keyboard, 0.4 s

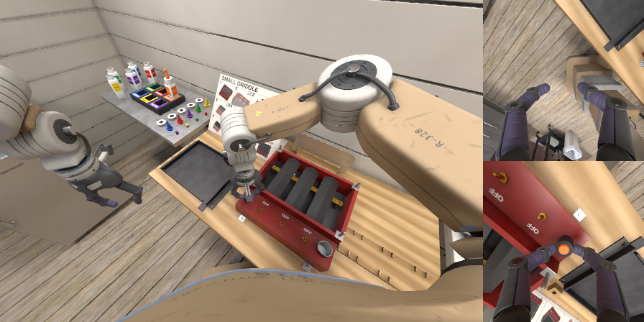R 25 521 270, 11 99 0, -99 11 -10, 24, tips 0 -19 145, 0 21 146. L -312 404 190, 0 100 0, 99 0 15, 45, tips 0 31 146, 0 -30 147. Base. Camera 1455, 0 77 63, 100 0 0

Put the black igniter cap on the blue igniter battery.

R> e47 x15
